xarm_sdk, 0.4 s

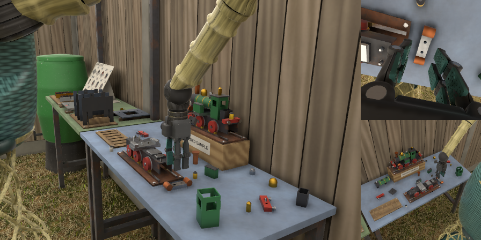R 534 -248 89, 1 0 -100, -32 -95 0, 42. Base. Camera -167 -903 484, 71 65 -26, 68 -73 2
arm.set_servo_cartesian([533.6, -248.3, 89.1, -179.9, -0.4, -18.5])
arm.set_gripper_position(318)
base.move(0.0, 0.0, 0.0)

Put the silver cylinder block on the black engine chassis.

arm.set_servo_cartesian([531.9, -255.2, 56.2, -179.9, -0.3, -18.5])
base.move(-0.1, 0.0, 0.0)
